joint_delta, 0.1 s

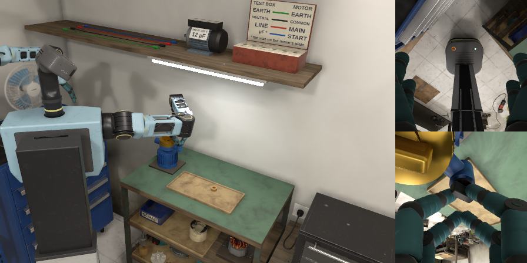R joints 44 74 -43 79 76 -109 84, 385 -531 177, -34 -4 -94, 11 -99 0, 8, tips 13 -12 132, 19 12 130, -19 6 130, -19 -4 130. L joints 144 8 -131 80 -31 81 -44, 474 41 416, 0 0 -100, 0 -100 0, 112, tips 19 66 131, 19 -66 131, -19 -66 131, -19 66 131. Torso joints 814. Base. Camera -1115 -222 1038, 86 -23 -46, -24 -97 4

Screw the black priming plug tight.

R496507495523483505422492t506518491i498478490m500480488r500520487 L501501500502500500500500 B500500500
